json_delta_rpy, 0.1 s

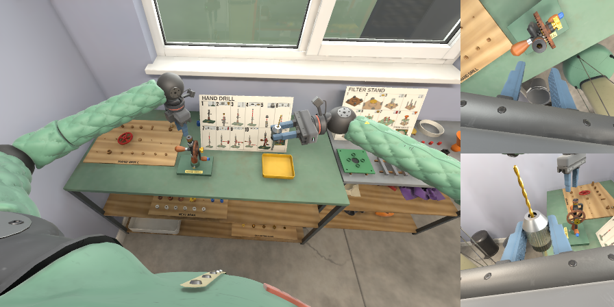R 630 -6 406, -30 93 -21, 95 31 1, 32. L 659 363 292, 0 0 -100, -56 -83 0, 36. Base. Camera 138 21 896, 59 16 -79, 25 -97 0

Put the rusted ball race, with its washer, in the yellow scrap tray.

{"right": {"position": {"x": -0.8, "y": -3.4, "z": 0.3}, "grip": 0.00}, "left": {"position": {"x": 1.4, "y": -2.6, "z": -0.6}}, "base": {"forward": 0.0, "left": 0.2, "turn_left": 0.1}}
